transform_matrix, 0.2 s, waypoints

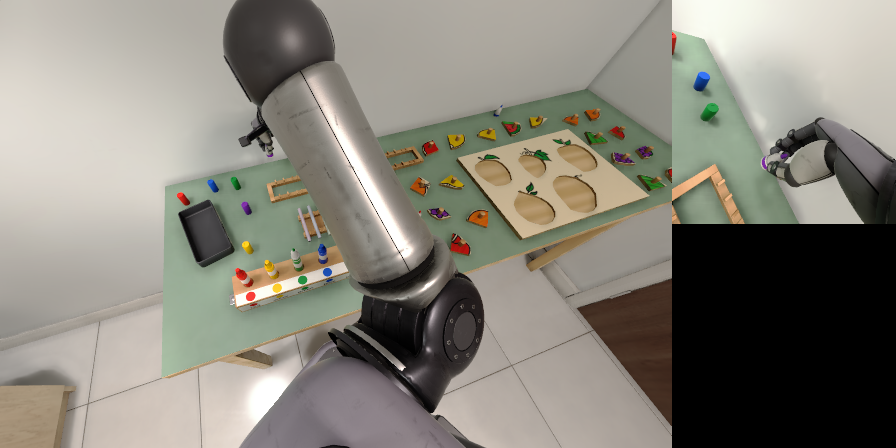R 580 -327 106, 0 0 -100, 98 -22 0, 6, tips 12 29 104, 20 47 106, 5 48 105, -8 36 47. Base. Head -48 58. Camera 97 -52 579, 35 -39 -85, -75 -66 0
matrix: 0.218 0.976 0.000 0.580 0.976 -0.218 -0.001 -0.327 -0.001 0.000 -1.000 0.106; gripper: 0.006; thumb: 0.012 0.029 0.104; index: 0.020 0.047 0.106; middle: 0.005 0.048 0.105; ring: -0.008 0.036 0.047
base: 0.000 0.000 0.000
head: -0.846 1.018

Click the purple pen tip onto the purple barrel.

matrix: 0.219 0.976 -0.004 0.555 0.976 -0.219 -0.008 -0.314 -0.009 -0.002 -1.000 0.122; gripper: 0.000; thumb: 0.015 0.043 0.099; index: 0.018 0.037 0.102; middle: 0.005 0.042 0.102; ring: -0.008 0.037 0.047
head: -0.844 1.017
